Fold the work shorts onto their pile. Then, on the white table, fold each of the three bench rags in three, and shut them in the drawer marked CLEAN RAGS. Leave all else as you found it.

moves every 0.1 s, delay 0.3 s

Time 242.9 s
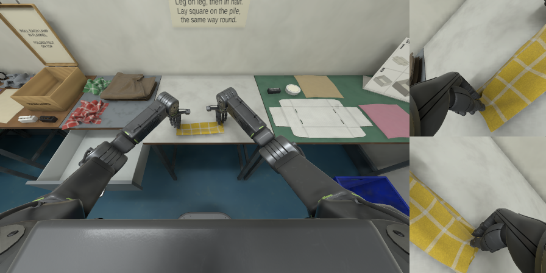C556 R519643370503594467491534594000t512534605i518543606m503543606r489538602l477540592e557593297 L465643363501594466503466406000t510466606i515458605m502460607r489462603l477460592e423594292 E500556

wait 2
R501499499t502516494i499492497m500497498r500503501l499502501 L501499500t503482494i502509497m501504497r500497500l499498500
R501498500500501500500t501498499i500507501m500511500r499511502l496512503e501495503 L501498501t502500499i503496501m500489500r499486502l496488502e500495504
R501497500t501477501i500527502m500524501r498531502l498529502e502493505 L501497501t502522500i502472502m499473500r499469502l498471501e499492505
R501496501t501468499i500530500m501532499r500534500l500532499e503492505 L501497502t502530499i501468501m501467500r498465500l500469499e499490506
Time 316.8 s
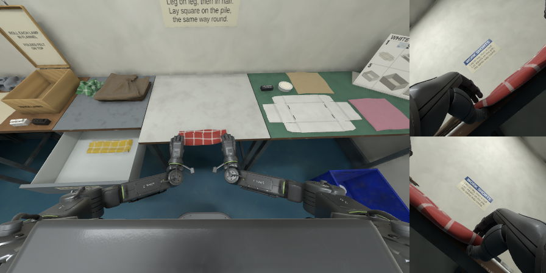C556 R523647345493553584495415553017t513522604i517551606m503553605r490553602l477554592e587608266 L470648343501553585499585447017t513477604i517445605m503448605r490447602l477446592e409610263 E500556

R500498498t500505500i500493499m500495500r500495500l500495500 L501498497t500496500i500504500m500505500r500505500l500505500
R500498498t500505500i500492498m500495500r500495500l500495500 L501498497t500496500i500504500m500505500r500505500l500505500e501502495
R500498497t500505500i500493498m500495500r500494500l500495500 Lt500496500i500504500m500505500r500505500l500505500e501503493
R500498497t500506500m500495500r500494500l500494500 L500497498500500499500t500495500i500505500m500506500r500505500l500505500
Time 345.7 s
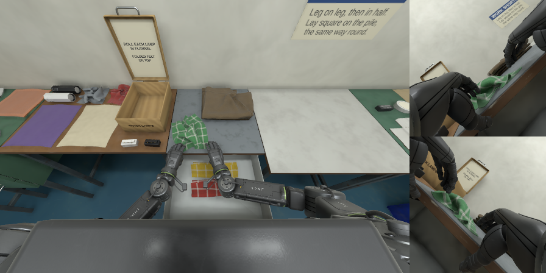C556 R504650328483574565480433571074t512496605i518583605m503583605r489583602l477583588e586610264 L473646326516571569484571431049t513492604i517431605m503430605r490430602l477428592e417617221 E500556

hold
hold
hold
R500502499 L500505500
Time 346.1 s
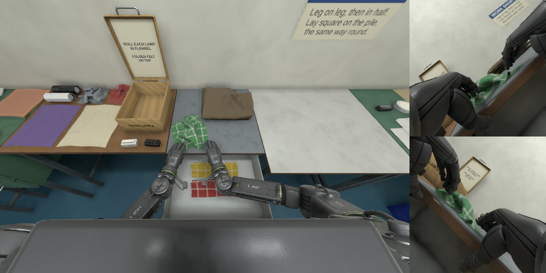C556 R503651330482574565480433571074t512496605i518583605m503583605r489583602l477583588e584611264 L473647327517571569484571431049t513492604i517431605m503430605r490430602l477428592e417617222 E500556

R500505499 L500510499
R500507499499500500500 L500513499
R500507499 L500513498500501501500
R500505499 L500510498
R500504499 L499508498
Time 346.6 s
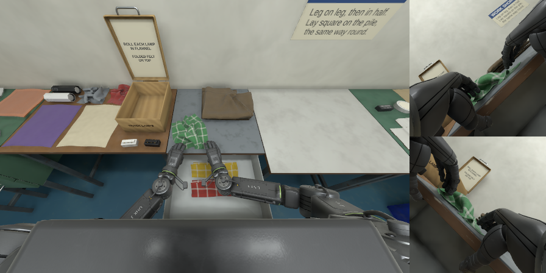C556 R503653330482574565480433571074t512496605i518583605m503583605r489583602l477583588e584611264 L472650327516571569484571431049t513492604i517431605m503430605r490430602l477428592e419618222 E500556

R501502498
R502501497 L499502497
R504501495 L499501496500499500500
R504500494500501500500 L498501496
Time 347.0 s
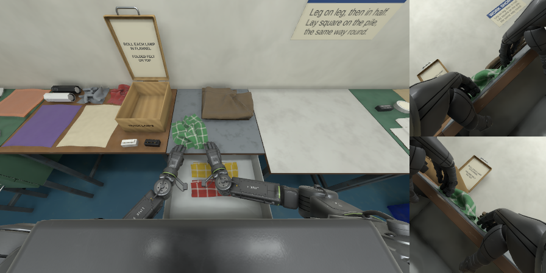C556 R503654329482574564480433572075t512496605i518583605m503583605r489583602l477583588e584611264 L472652327517571569483571432049t513492604i517430605m503430605r490430602l477428592e419618222 E500556

R505500492500502500500m501499501 L497500495m501502500
R505500491 L497500495500498500500
R506500490500502500500 L497500494i501502500
R506500489500502500500i499498501 L497500494i501502501m500503500
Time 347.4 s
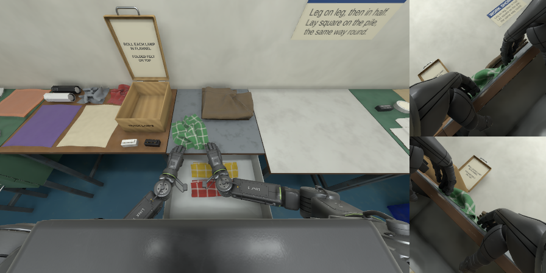C556 R504654328483574564481433572075t512496605i518584605m503584605r489583602l477583588e584611263 L472653326516571569483571432050t513492604i517429605m503429605r490430602l477428592e419618221 E500556

R507500489500503500500m500497500 L496500494500498500500
R508500488 L495500494
R509500487500502500500 L495501494
R509500486500502500500e508498494 L495501493499498500500i499503500m499503500
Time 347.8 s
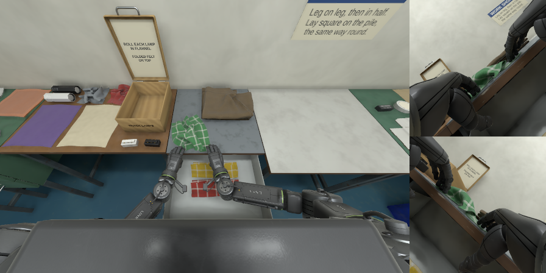C556 R506654325484574565482433572075t512496605i517584605m504584605r489583602l477583588e586612260 L471652324515570569484571431050t513492604i518429606m504429605r490430602l477428592e419617219 E500556

R510500486500502500500i500498500m499497500 L494501493
R510500486500502500500 L494501493m499504500
R508500489i501498500 L495501494500499500500m500504500
Li500504500
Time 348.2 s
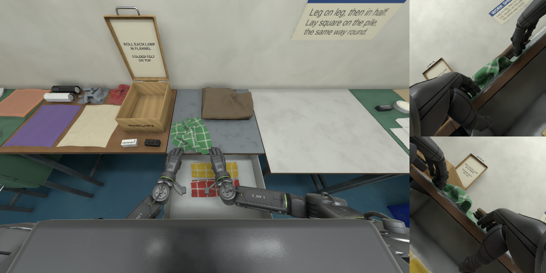C556 R509654321486574565484433573075t512496605i517583605m504584605r489583602l477583588e588611258 L469652322514571569486571431050t513492604i518429606m503429605r490430602l477428592e418617218 E500556

L499501498i500504499
hold
Lm500505499
hold
